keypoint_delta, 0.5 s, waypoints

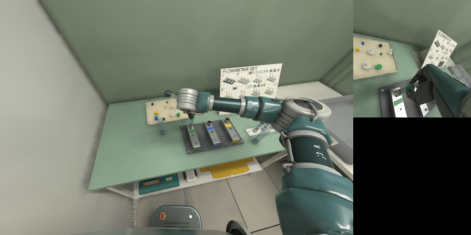R 83 476 409, 1 100 0, 56 -1 83, 5, tips 15 34 124, 15 62 125, 7 45 63, -10 43 55, -22 42 51. Base. Camera 1477, 0 77 64, 100 0 0

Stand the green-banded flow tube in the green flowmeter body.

R500500500497500495503499505t500496500i500503500m500499501r500499500l500500501 B500500500
